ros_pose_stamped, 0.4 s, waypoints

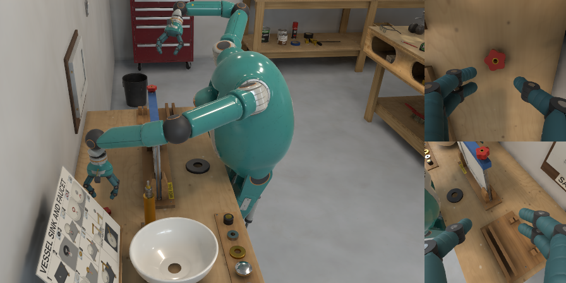R 273 -398 403, 33 62 -71, 88 -47 0, 63, tips 0 -41 145, 12 40 147, -12 40 147. L 575 285 96, 0 0 -100, 99 -10 0, 50, tips 0 34 145, 12 -33 146, -12 -33 146. Base. Camera 419 1564 1069, -16 -84 -51, -98 17 3
right_pose: {position: {x: 0.2733, y: -0.3977, z: 0.4031}, orientation: {x: -0.793, y: -0.474, z: -0.327, w: 0.198}}
right_gripper: {position: 0.0632}
right_thumb: {thumb_x: 0.0000, thumb_y: -0.0406, thumb_z: 0.1451}
right_index: {index_x: 0.0115, index_y: 0.0398, index_z: 0.1469}
right_middle: {middle_x: -0.0115, middle_y: 0.0396, middle_z: 0.1466}
left_pose: {position: {x: 0.5747, y: 0.2846, z: 0.0965}, orientation: {x: -0.743, y: -0.669, z: 0.002, w: 0.000}}
left_gripper: {position: 0.0496}
left_thumb: {thumb_x: 0.0000, thumb_y: 0.0340, thumb_z: 0.1452}
left_index: {index_x: 0.0115, index_y: -0.0327, index_z: 0.1462}
left_middle: {middle_x: -0.0115, middle_y: -0.0326, middle_z: 0.1463}
base: {forward: 0.0000, left: 0.0000, turn_left: 0.000}

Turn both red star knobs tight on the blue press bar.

right_pose: {position: {x: 0.2732, y: -0.3978, z: 0.4031}, orientation: {x: -0.793, y: -0.474, z: -0.327, w: 0.198}}
right_gripper: {position: 0.0634}
right_thumb: {thumb_x: 0.0000, thumb_y: -0.0408, thumb_z: 0.1451}
right_index: {index_x: 0.0115, index_y: 0.0397, index_z: 0.1471}
right_middle: {middle_x: -0.0115, middle_y: 0.0398, middle_z: 0.1469}
left_pose: {position: {x: 0.5763, y: 0.2932, z: 0.0883}, orientation: {x: -0.739, y: -0.674, z: 0.003, w: 0.000}}
left_gripper: {position: 0.0498}
left_thumb: {thumb_x: 0.0000, thumb_y: 0.0343, thumb_z: 0.1452}
left_index: {index_x: 0.0115, index_y: -0.0330, index_z: 0.1462}
left_middle: {middle_x: -0.0115, middle_y: -0.0320, middle_z: 0.1464}
base: {forward: -0.0001, left: -0.0001, turn_left: 0.000}
